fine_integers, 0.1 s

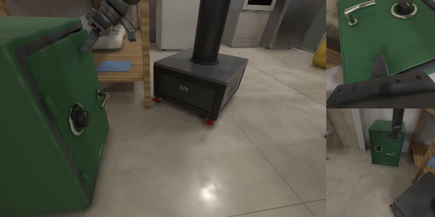R 710 -138 474, 57 -39 -72, 69 70 17, 0. Camera 980 365 605, -67 -47 -57, -59 81 3
70963,-13833,47356,9812,21697,-1713,0

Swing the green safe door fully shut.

71871,-14828,47427,9848,21472,-1434,6
